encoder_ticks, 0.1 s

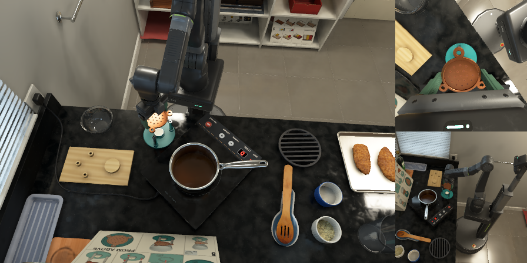R joints -1 13 103 0 64 116, 410 -58 153, 0 0 -100, -91 42 0, 92. Torso joints 478. Base. Camera 868 199 1010, -45 -9 -89, -24 97 3
2034,2192,3223,2046,2774,3373,92,478,0,0,2048

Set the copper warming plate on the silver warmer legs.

2035,2193,3225,2047,2772,3371,82,478,0,0,2048
